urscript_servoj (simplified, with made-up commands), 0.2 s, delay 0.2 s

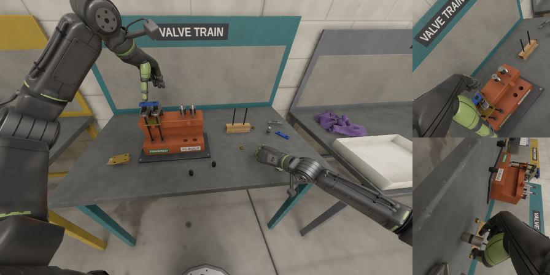R joints 60 50 -78 97 47 -17 -45, 612 -158 44, 86 -3 -51, 4 100 0, 18, tips 15 24 124, 15 70 126, 6 43 74, -10 40 66, -21 39 60. L joints 97 49 -53 92 71 -103 34, 526 287 352, 0 0 -100, -100 0 0, 96, tips 15 12 123, 21 -106 124, 4 -106 125, -13 -107 122, -28 -104 102. Torso joints 414. Base. Camera 107 17 533, 75 15 -64, 20 -98 0
right: servoj([1.0523, 0.8778, -1.3579, 1.6906, 0.8127, -0.2905, -0.7901])
right: rq_move(207)
right: set_thumb([0.015, 0.024, 0.124])
right: set_index([0.015, 0.070, 0.126])
right: set_middle([0.006, 0.043, 0.074])
right: set_ring([-0.010, 0.040, 0.066])
right: set_little([-0.021, 0.039, 0.060])
left: servoj([1.6969, 0.8538, -0.9315, 1.5991, 1.2366, -1.7990, 0.5992])
left: rq_move(0)
left: set_thumb([0.015, 0.012, 0.123])
left: set_index([0.021, -0.106, 0.124])
left: set_middle([0.004, -0.106, 0.125])
left: set_ring([-0.013, -0.107, 0.122])
left: set_little([-0.028, -0.104, 0.102])
set_torso([0.414])
set_base([0.000, 0.000, 0.0000])

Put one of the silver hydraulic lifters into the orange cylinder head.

right: servoj([1.0496, 0.8806, -1.3499, 1.7023, 0.8055, -0.3009, -0.7825])
right: rq_move(230)
right: set_thumb([0.015, 0.029, 0.124])
right: set_index([0.015, 0.063, 0.126])
right: set_middle([0.006, 0.044, 0.075])
